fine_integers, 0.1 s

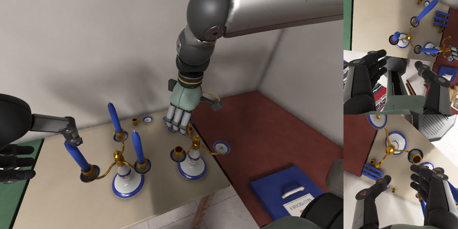R 441 -178 295, 10 2 -99, -63 78 -5, 44, tips 0 -31 145, 23 30 147, 0 30 146, -23 30 147. L 350 121 402, 32 -13 -94, 9 -98 17, 64, tips 0 42 145, 23 -40 147, 0 -40 147, -23 -40 147. Base. Camera 132 -28 620, 71 -26 -66, -34 -94 0
44065,-17786,29529,-10156,28683,-269,4378,0,-3128,14504,2303,2978,14661,0,3020,14631,-2303,2973,14679,35019,12122,40194,29471,1793,4726,6437,0,4170,14497,2303,-3991,14664,0,-4037,14686,-2303,-3979,14678,0,0,0

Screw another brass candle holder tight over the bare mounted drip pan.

46683,-19801,28454,-14114,26450,-899,4343,0,-3079,14498,2303,2960,14669,0,3052,14636,-2303,2954,14669,35082,12081,40159,29473,1798,4715,6446,0,4159,14499,2303,-4024,14666,0,-4069,14685,-2303,-3925,14685,5,21,3
